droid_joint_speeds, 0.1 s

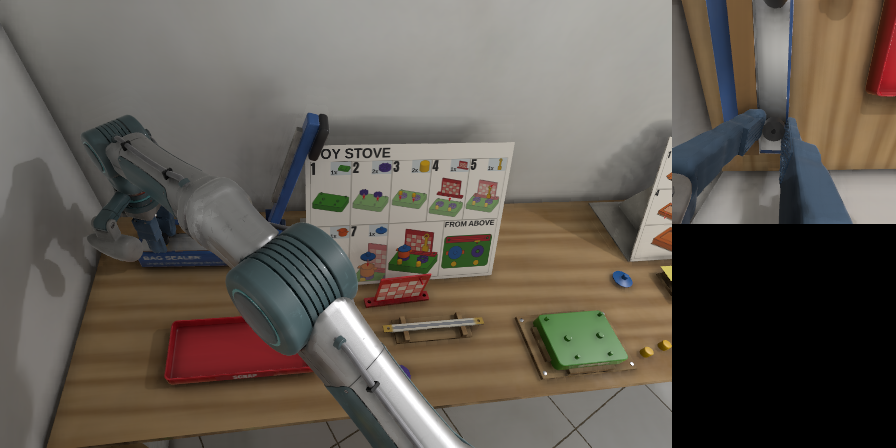R joints -7 55 48 1 76 -32, 758 91 81, 0 1 -100, -63 78 1, 24. Torso joints 56. Base. Camera 219 172 752, 43 -46 -78, -65 -76 9

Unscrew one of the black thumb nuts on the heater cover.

[0.02, -0.07, 0.14, 0.01, -0.07, -1.92, 0.82, 0.000, 0.000, 0.000, 0.00]
